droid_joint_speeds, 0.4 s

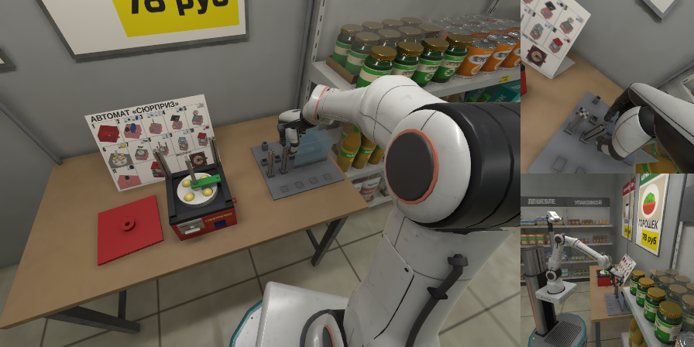R joints -12 13 109 18 29 -45, 639 190 144, -1 0 -100, 87 50 -1, 22, tips 21 36 176, 22 97 178, 9 62 105, -14 57 94, -31 55 85. Torso joints 428. Base. Camera 17 172 722, 63 12 -77, 19 -98 0

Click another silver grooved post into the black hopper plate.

[0.00, 0.04, 0.03, 0.08, -0.07, -0.05, 0.84, 0.000, 0.000, 0.000, 0.000, 0.000, 0.000, 0.000, 0.000, 0.000, 0.000, 0.000, 0.000, 0.000, 0.000, 0.000, 0.000, 0.000, 0.000, 0.000]
